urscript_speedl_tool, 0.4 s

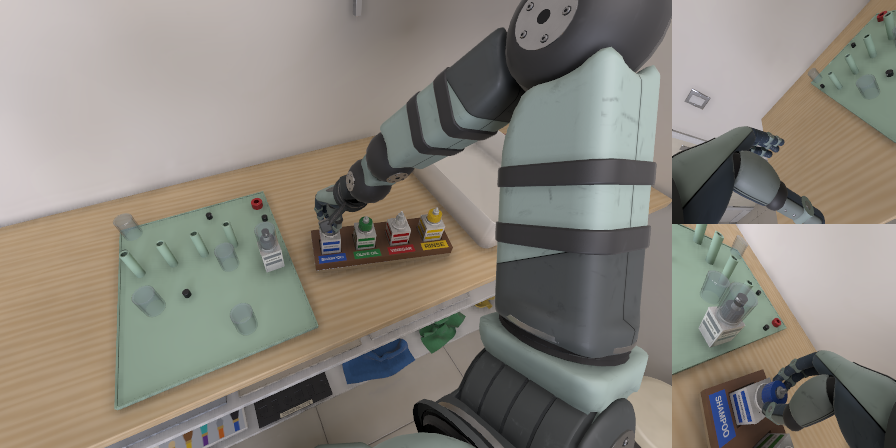R -12 494 438, 1 100 -2, -57 2 82, 22, tips 12 21 104, 20 56 106, 5 56 105, -8 34 48. L -493 394 83, 0 100 0, 54 0 -84, 81, tips 13 10 103, 18 -89 104, 3 -89 105, -11 -90 102. Base. Head -33 48. Camera 598, 0 75 66, 100 0 0

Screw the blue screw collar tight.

speedl(in_tool([0.004, -0.002, -0.002, 0.00, 0.01, 1.94]), a=5) # right
rq_move(234) # right
set_thumb([0.000, 0.012, -0.005]) # right
set_index([-0.002, -0.010, -0.002]) # right
set_middle([-0.001, -0.006, -0.003]) # right
set_ring([-0.003, 0.002, -0.002]) # right
speedl(in_tool([-0.002, -0.001, 0.001, 0.00, 0.00, 0.00]), a=5) # left
rq_move(0) # left
set_thumb([0.000, 0.000, 0.000]) # left
set_index([0.000, 0.000, 0.000]) # left
set_middle([0.000, 0.000, 0.000]) # left
set_ring([0.000, 0.000, 0.000]) # left
set_base([0.000, 0.000, 0.000])
set_head([0.00, 0.00])
